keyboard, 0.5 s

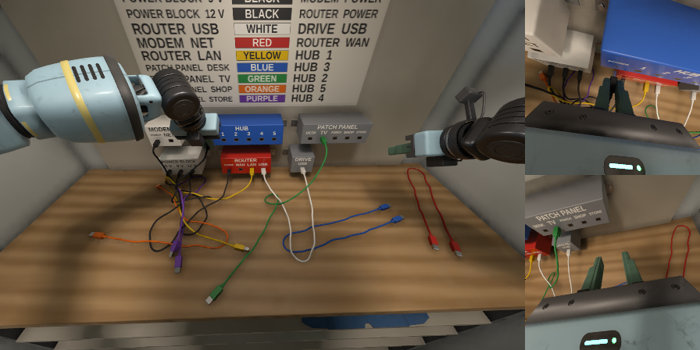R 351 257 402, -8 64 76, 100 1 10, 34. L -163 291 487, 1 84 54, 100 -2 0, 11. Base. Head 0 40. Camera 479, 0 64 76, 100 0 0

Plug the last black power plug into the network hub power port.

L> w12 x11
